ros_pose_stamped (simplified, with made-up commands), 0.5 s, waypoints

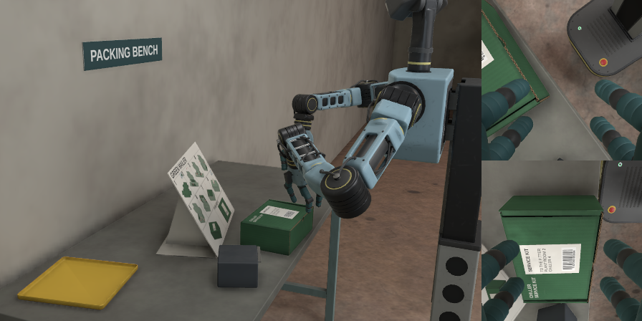R 430 -124 993, 1 20 -98, -100 1 -1, 68, tips 19 -42 131, 19 42 131, -19 43 131, -19 -42 132. L 318 144 976, -10 -38 -92, -82 56 -14, 53, tips 18 35 131, 19 -34 131, -19 -34 131, -19 34 131. Base. Camera -101 1591 1493, 38 -89 -26, -92 -40 2
right_pose: {position: {x: 0.4305, y: -0.1237, z: 0.9933}, orientation: {x: -0.701, y: 0.706, z: 0.068, w: 0.077}}
right_gripper: {position: 0.0685}
right_thumb: {thumb_x: 0.0186, thumb_y: -0.0425, thumb_z: 0.1310}
right_index: {index_x: 0.0186, index_y: 0.0422, index_z: 0.1311}
right_middle: {middle_x: -0.0186, middle_y: 0.0426, middle_z: 0.1310}
right_ring: {ring_x: -0.0186, ring_y: -0.0425, ring_z: 0.1315}
left_pose: {position: {x: 0.3180, y: 0.1440, z: 0.9758}, orientation: {x: 0.444, y: -0.874, z: 0.149, w: 0.130}}
left_gripper: {position: 0.0525}
left_thumb: {thumb_x: 0.0183, thumb_y: 0.0347, thumb_z: 0.1312}
left_index: {index_x: 0.0186, index_y: -0.0340, index_z: 0.1313}
left_middle: {middle_x: -0.0186, middle_y: -0.0339, middle_z: 0.1312}
left_ring: {ring_x: -0.0186, ring_y: 0.0339, ring_z: 0.1315}
base: {forward: 0.0000, left: 0.0000, turn_left: 0.000}

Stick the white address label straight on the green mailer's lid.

right_pose: {position: {x: 0.3975, y: -0.1919, z: 1.0014}, orientation: {x: -0.701, y: 0.706, z: 0.070, w: 0.073}}
right_gripper: {position: 0.0692}
right_thumb: {thumb_x: 0.0186, thumb_y: -0.0428, thumb_z: 0.1310}
right_index: {index_x: 0.0186, index_y: 0.0427, index_z: 0.1310}
right_middle: {middle_x: -0.0186, middle_y: 0.0432, middle_z: 0.1310}
right_ring: {ring_x: -0.0186, ring_y: -0.0431, ring_z: 0.1315}
left_pose: {position: {x: 0.3199, y: 0.1915, z: 0.9883}, orientation: {x: 0.444, y: -0.874, z: 0.147, w: 0.130}}
left_gripper: {position: 0.0542}
left_thumb: {thumb_x: 0.0183, thumb_y: 0.0353, thumb_z: 0.1311}
left_index: {index_x: 0.0186, index_y: -0.0352, index_z: 0.1312}
left_middle: {middle_x: -0.0186, middle_y: -0.0351, middle_z: 0.1312}
left_ring: {ring_x: -0.0186, ring_y: 0.0352, ring_z: 0.1314}
